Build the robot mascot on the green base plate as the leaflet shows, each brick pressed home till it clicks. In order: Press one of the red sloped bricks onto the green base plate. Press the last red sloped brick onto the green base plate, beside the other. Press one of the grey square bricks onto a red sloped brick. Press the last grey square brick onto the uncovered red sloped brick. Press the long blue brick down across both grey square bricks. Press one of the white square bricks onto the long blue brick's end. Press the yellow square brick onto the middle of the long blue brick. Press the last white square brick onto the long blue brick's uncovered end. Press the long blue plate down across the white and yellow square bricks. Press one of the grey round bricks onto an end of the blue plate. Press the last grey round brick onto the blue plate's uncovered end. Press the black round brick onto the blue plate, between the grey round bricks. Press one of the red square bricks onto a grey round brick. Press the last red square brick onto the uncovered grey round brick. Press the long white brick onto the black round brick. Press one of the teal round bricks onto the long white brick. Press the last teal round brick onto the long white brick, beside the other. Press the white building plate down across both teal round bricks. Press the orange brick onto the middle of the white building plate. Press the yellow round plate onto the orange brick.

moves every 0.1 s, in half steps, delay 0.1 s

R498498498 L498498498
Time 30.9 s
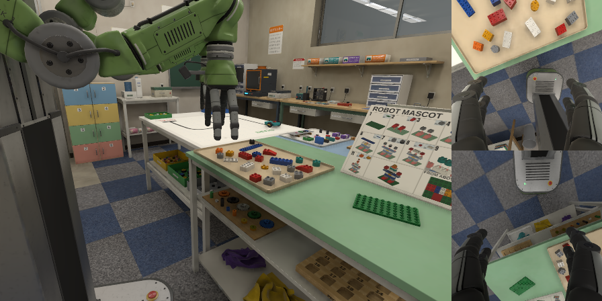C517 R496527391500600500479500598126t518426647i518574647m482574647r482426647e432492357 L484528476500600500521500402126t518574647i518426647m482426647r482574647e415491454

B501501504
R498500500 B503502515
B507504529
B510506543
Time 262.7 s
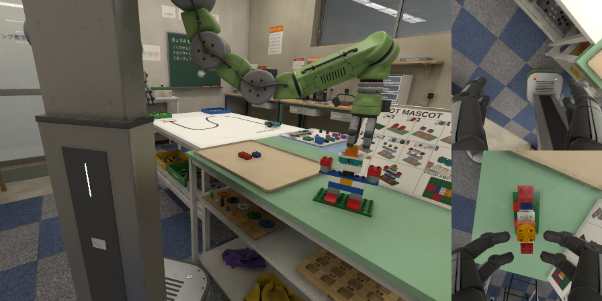C517 R595544413501600499556500583052t519467633i518535635m482531633r482468633e523505430 L393530547500600500596500473126t518574647i518426647m482426647r482574647e381494476

R458442513r500496504
R427456521t500498502
R402474530
R395486534t499500500
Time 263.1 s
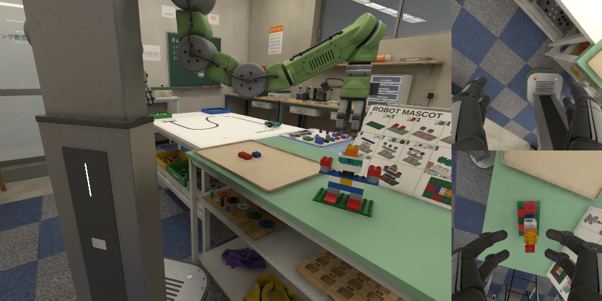C517 R581534417502600499556500583060t519462639i518538639m482538638r482462639e510500434 L393530547500600500596500473126t518574647i518426647m482426647r482574647e381494476

R404492530
R421496524t499500500
R435498520t500499500
R450498516
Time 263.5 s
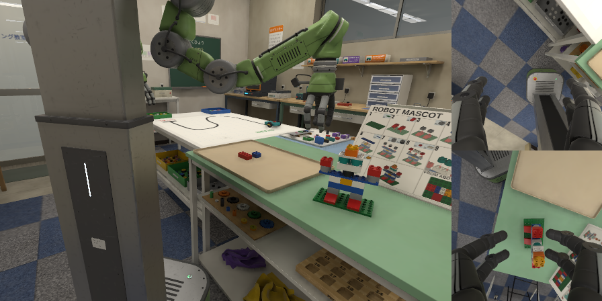C517 R564532423502600499556500583060t518462638i518538639m482538638r482462639e493499438 L393530547500600500596500473126t518574647i518426647m482426647r482574647e381494476

R464500512
R479500506
hold
hold
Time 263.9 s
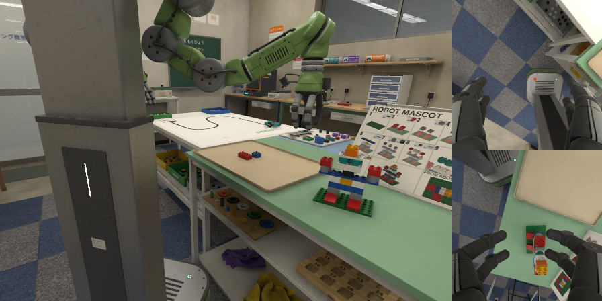C517 R559532425501600499556500583060t518462638i518538639m482538638r482462639e489498439 L393530547500600500596500473126t518574647i518426647m482426647r482574647e381494476

R500500498
hold
Re496478499
hold
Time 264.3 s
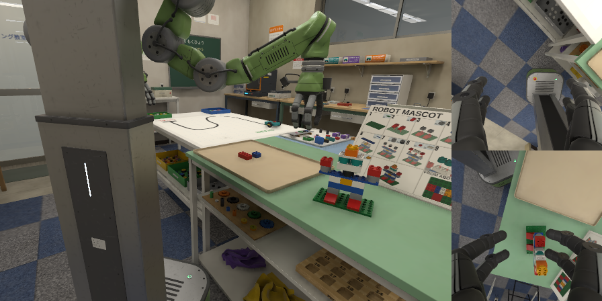C517 R559532425501600499556500583060t518462638i518538639m482538638r482462639e489498439 L393530547500600500596500473126t518574647i518426647m482426647r482574647e381494476

hold
hold
hold
hold
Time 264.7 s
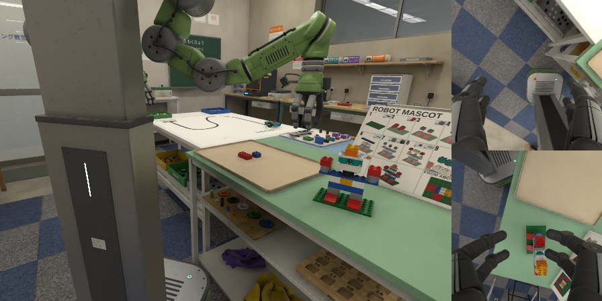C517 R559532425501600499556500583060t518462638i518538639m482538638r482462639e489498439 L393530547500600500596500473126t518574647i518426647m482426647r482574647e381494476

hold
hold
hold
hold
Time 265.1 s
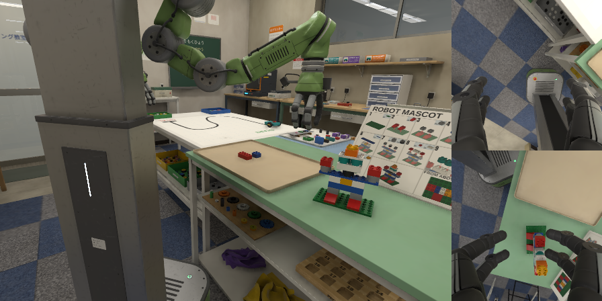C517 R559532425501600499556500583060t518462638i518538639m482538638r482462639e489498439 L393530547500600500596500473126t518574647i518426647m482426647r482574647e381494476

done
